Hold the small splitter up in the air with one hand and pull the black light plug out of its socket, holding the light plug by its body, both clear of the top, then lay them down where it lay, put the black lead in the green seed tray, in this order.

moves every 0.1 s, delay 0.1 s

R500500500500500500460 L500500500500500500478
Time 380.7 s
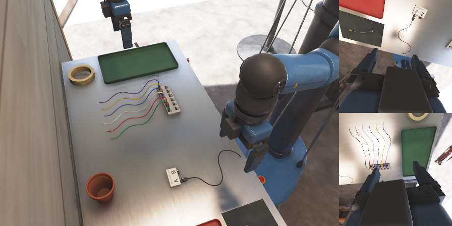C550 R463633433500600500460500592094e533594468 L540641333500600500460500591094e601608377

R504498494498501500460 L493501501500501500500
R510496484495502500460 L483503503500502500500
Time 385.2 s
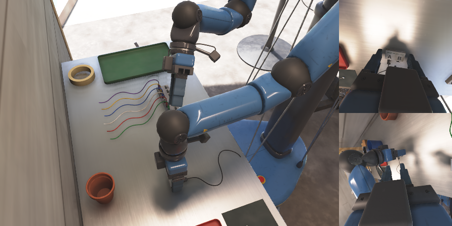C550 R504642369487572432480565573026e559630465 L503684338500600500474500597072e575619371

hold
L500500500
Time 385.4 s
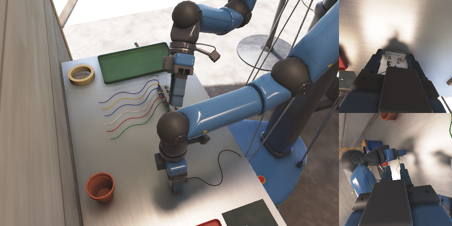C550 R504642369487572432480565573026e559630465 L503685338500600500474500597072e575619371

L500500500500500500460
L500500500500500500460
L500500500500500500460
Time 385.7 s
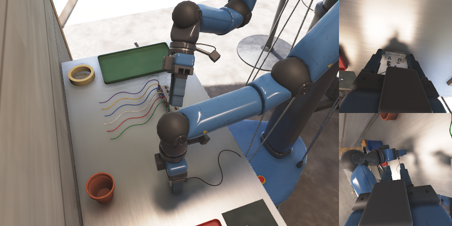C550 R504642369487572432480565573026e559630465 L503686338500600500474500597072e575619371

L500499500500500500460
L500499501500500500490
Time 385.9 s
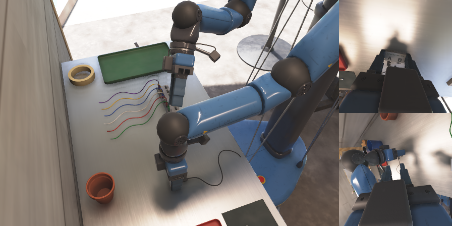C550 R504642369487572432480565573026e559630465 L503686338500600500474500597055e575619371

L500500501500500500490
R500500500 L501498500500500500490
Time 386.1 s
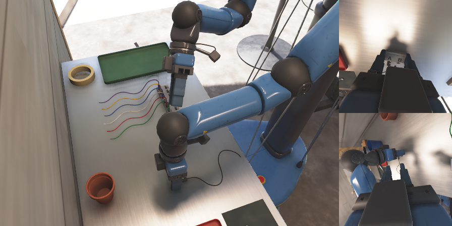C550 R504642369487572432480565573026e559630465 L503685338500600500474500597054e575619371

R500502497 L500489500
R501504493499500500500 L499479500502500501500
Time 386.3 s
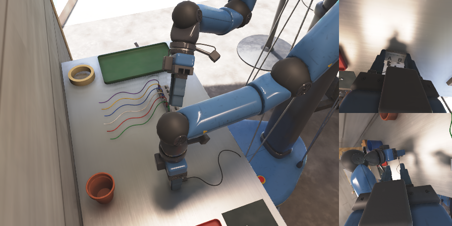C550 R504642369487572432480565573026e559630465 L503685338500600500474500597054e575619371

R501506489 L497476501507500502500
R501507487498500500500 L495477502512500503500
